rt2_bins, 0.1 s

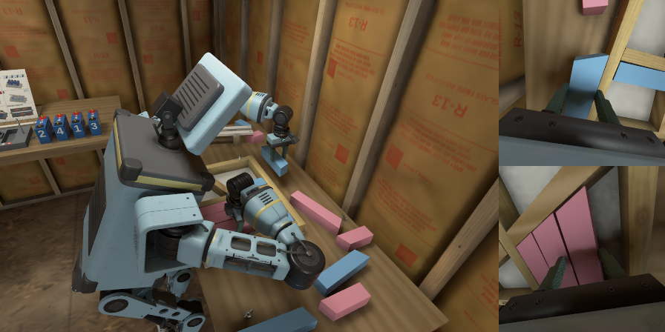R 298 -86 58, 0 18 -98, -1 -98 -18, 63. L 594 138 131, 0 0 -100, -100 -1 0, 49. Base. Camera 26 -748 843, 35 73 -59, 91 -41 4

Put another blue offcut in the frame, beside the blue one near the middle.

0 128 130 128 128 128 128 110 128 128 129 128 128 128 147 128 128 128
